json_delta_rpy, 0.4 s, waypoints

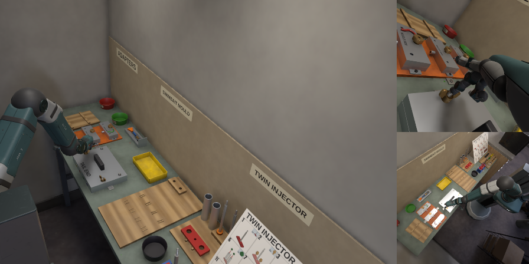R 521 -442 56, 26 -18 -95, 61 -73 31, 0, tips 56 86 90, 28 57 128, 6 44 75. Base. Camera -711 -75 1069, 63 -53 -57, -58 -81 12

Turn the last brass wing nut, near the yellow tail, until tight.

{"arm": {"position": {"x": -5.9, "y": 4.0, "z": -1.7}, "rotation": {"roll": 0.2, "pitch": 0.5, "yaw": 0.1}, "thumb": {"thumb_x": -24.4, "thumb_y": -40.5, "thumb_z": -9.8}, "index": {"index_x": -12.3, "index_y": -16.4, "index_z": -6.0}, "middle": {"middle_x": 0.0, "middle_y": 0.1, "middle_z": 0.5}}, "base": {"forward": -0.1, "left": 0.0, "turn_left": 0.0}}
